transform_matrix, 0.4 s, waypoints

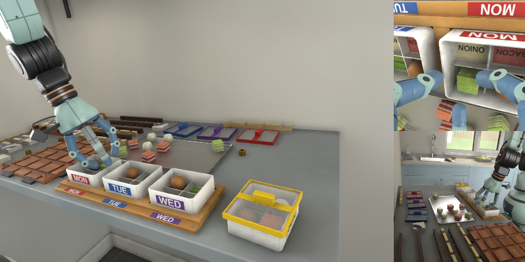R 277 162 916, 23 -25 -94, 28 94 -18, 42, tips 0 -29 147, 25 15 147, -25 14 146. Base. Camera 63 -368 1146, 66 67 -34, 68 -73 -11
matrix: -0.931 0.282 0.231 0.277 0.222 0.942 -0.252 0.162 -0.288 -0.184 -0.940 0.916; gripper: 0.042; thumb: 0.000 -0.029 0.147; index: 0.025 0.015 0.147; middle: -0.025 0.014 0.146
base: 0.000 0.000 0.000

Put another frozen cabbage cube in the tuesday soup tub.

matrix: -0.934 0.280 0.222 0.277 0.225 0.943 -0.244 0.162 -0.278 -0.178 -0.944 0.925; index: 0.026 0.015 0.147; middle: -0.024 0.014 0.146
